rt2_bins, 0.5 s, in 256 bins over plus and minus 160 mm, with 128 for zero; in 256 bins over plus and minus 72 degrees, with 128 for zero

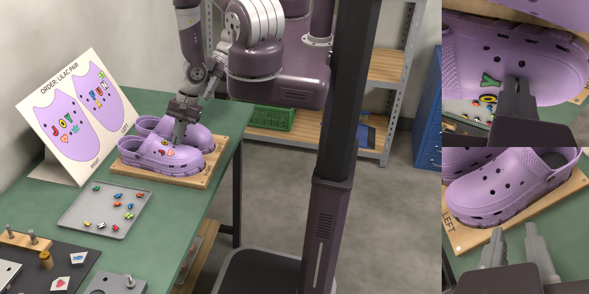R 328 -184 141, 28 65 -70, 94 -33 7, 24. L 326 52 109, 19 30 -93, -98 0 -20, 3. Base. Camera -174 1099 903, 26 -77 -58, -95 -31 -1

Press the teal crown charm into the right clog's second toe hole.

0 129 128 128 128 128 128 190 124 127 138 130 128 127 237 128 128 128
